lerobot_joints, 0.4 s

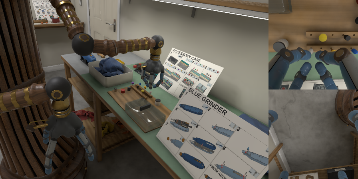R joints 86 37 -104 118 37 -104 -58, 503 -304 56, 0 0 -100, 0 100 0, 195, tips 0 -110 179, 109 0 179, 0 109 179, -109 0 179. L joints -42 57 89 92 -57 -92 -42, 688 313 95, 0 1 -100, -99 -13 0, 20, tips 0 20 179, 20 0 179, 0 -20 178, -19 0 179. Torso joints 457. Base. Camera 903 -734 663, -26 83 -50, 94 34 7
{"right_j1.pos": 85.7, "right_j2.pos": 36.8, "right_j3.pos": -103.7, "right_j4.pos": 118.0, "right_j5.pos": 36.9, "right_j6.pos": -104.4, "right_j7.pos": -58.1, "right_grip.pos": 100, "right_thumb_x.pos": 0.0, "right_thumb_y.pos": -109.6, "right_thumb_z.pos": 178.9, "right_index_x.pos": 109.4, "right_index_y.pos": 0.0, "right_index_z.pos": 179.0, "right_middle_x.pos": 0.0, "right_middle_y.pos": 109.4, "right_middle_z.pos": 179.0, "right_ring_x.pos": -109.4, "right_ring_y.pos": 0.0, "right_ring_z.pos": 179.0, "left_j1.pos": -41.6, "left_j2.pos": 56.7, "left_j3.pos": 88.8, "left_j4.pos": 91.7, "left_j5.pos": -56.7, "left_j6.pos": -91.5, "left_j7.pos": -41.9, "left_grip.pos": 10, "left_thumb_x.pos": 0.0, "left_thumb_y.pos": 19.9, "left_thumb_z.pos": 178.8, "left_index_x.pos": 20.3, "left_index_y.pos": 0.1, "left_index_z.pos": 179.1, "left_middle_x.pos": -0.3, "left_middle_y.pos": -19.8, "left_middle_z.pos": 178.3, "left_ring_x.pos": -19.4, "left_ring_y.pos": 0.3, "left_ring_z.pos": 178.6, "t1.pos": 456.7, "forward.pos": 0.0, "left.pos": 0.0, "turn_left.pos": 0.0}

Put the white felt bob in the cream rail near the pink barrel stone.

{"right_j1.pos": 85.7, "right_j2.pos": 36.8, "right_j3.pos": -103.7, "right_j4.pos": 118.0, "right_j5.pos": 36.9, "right_j6.pos": -104.4, "right_j7.pos": -58.1, "right_grip.pos": 100, "right_thumb_x.pos": 0.0, "right_thumb_y.pos": -109.6, "right_thumb_z.pos": 178.9, "right_index_x.pos": 109.4, "right_index_y.pos": 0.0, "right_index_z.pos": 179.0, "right_middle_x.pos": 0.0, "right_middle_y.pos": 109.4, "right_middle_z.pos": 179.0, "right_ring_x.pos": -109.4, "right_ring_y.pos": 0.0, "right_ring_z.pos": 179.0, "left_j1.pos": -42.2, "left_j2.pos": 56.3, "left_j3.pos": 89.2, "left_j4.pos": 90.8, "left_j5.pos": -56.0, "left_j6.pos": -90.7, "left_j7.pos": -40.9, "left_grip.pos": 10, "left_thumb_x.pos": 0.0, "left_thumb_y.pos": 20.1, "left_thumb_z.pos": 178.9, "left_index_x.pos": 20.1, "left_index_y.pos": 0.1, "left_index_z.pos": 179.1, "left_middle_x.pos": -0.3, "left_middle_y.pos": -20.2, "left_middle_z.pos": 178.5, "left_ring_x.pos": -19.7, "left_ring_y.pos": 0.4, "left_ring_z.pos": 178.6, "t1.pos": 456.6, "forward.pos": 0.1, "left.pos": -0.1, "turn_left.pos": 0.0}
